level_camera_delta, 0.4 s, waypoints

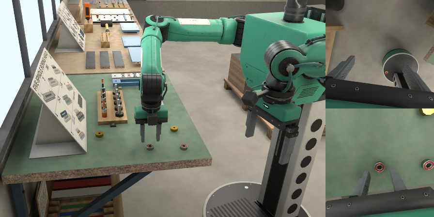R -22 628 994, 0 100 0, 98 0 19, 44. L 260 418 647, 0 100 0, -42 0 91, 110. Base. Camera 675, 2 46 89, 100 -4 0

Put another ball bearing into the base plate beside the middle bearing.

R500529501 L500500500500500500500
